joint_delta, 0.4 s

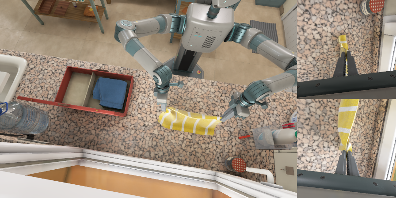R joints 125 39 -106 90 -71 77 -43, 694 -207 1121, 31 17 -94, 95 0 32, 5. L joints 118 31 -95 89 102 -83 -32, 692 129 1120, 31 -14 -94, 95 0 31, 6. Torso joints 602. Base. Camera 940 -261 1987, -31 -5 -95, -17 98 1

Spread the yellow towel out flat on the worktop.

R500560486653455455591498 L493548484650471539599501 B500500500
